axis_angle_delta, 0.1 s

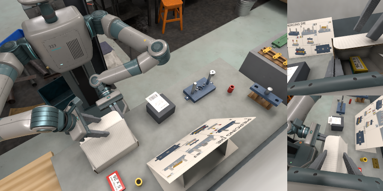R 648 -23 210, -3 50 -86, 100 5 0, 68. L 641 76 112, 93 6 -38, 6 -100 0, 2. Base. Camera 1036 -3 905, -51 25 -82, 51 86 -5

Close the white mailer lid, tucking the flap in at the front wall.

right position: 0.9 0.0 -2.6; rotation: -0.87 0.39 0.29 0.3; gripper: 6.8
left position: 0.1 0.0 0.0; rotation: -0.35 0.93 0.10 0.8; gripper: 0.0
base: 0.0 0.0 0.0
